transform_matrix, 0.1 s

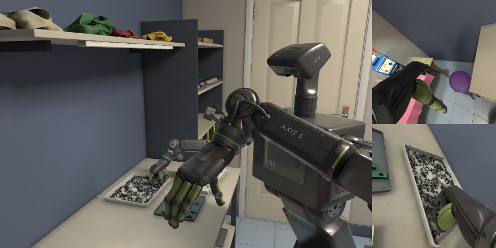R 232 -686 1, 1 0 -100, 100 -4 1, 2, tips 17 35 105, 18 60 108, 6 43 74, -10 40 66, -22 39 59. L 488 134 362, 0 0 -100, -100 0 0, 96, tips 15 12 123, 21 -106 124, 4 -106 125, -13 -107 122, -28 -104 102. Base. Camera 748 575 662, -46 -85 -24, -88 48 -1
right matrix: 0.043 0.999 0.006 0.232 0.999 -0.043 -0.004 -0.686 -0.004 0.006 -1.000 0.001; gripper: 0.002; thumb: 0.017 0.035 0.105; index: 0.018 0.060 0.108; middle: 0.006 0.043 0.074; ring: -0.010 0.040 0.066; little: -0.022 0.039 0.059
left matrix: 0.001 -1.000 -0.002 0.488 -1.000 -0.001 0.001 0.134 -0.001 0.002 -1.000 0.362; gripper: 0.096; thumb: 0.015 0.012 0.123; index: 0.021 -0.106 0.124; middle: 0.004 -0.106 0.125; ring: -0.013 -0.107 0.122; little: -0.028 -0.104 0.102
base: 0.000 0.000 0.000

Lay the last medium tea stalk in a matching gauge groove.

right matrix: 0.043 0.999 0.003 0.231 0.999 -0.043 -0.001 -0.686 -0.001 0.003 -1.000 -0.003; gripper: 0.004; thumb: 0.017 0.033 0.106; index: 0.018 0.061 0.108; middle: 0.006 0.043 0.073; little: -0.022 0.040 0.059
left matrix: 0.000 -1.000 -0.001 0.488 -1.000 0.000 0.000 0.134 0.000 0.001 -1.000 0.362
